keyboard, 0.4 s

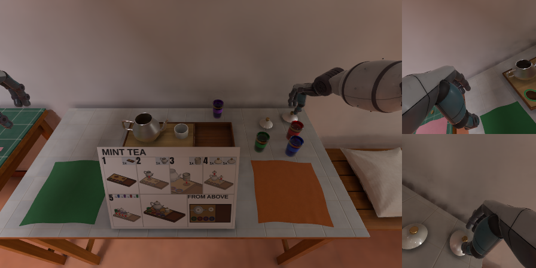R 460 641 742, 1 100 0, 1 0 100, 38, tips 22 29 153, 30 87 155, 6 87 154. L -535 381 423, 1 100 -1, 13 -1 -99, 70, tips 22 -13 154, 30 -103 154, 6 -103 154. Base. Head 0 49. Camera 724, 0 75 66, 100 0 0

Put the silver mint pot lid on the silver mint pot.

R> x1 L> a2 s1
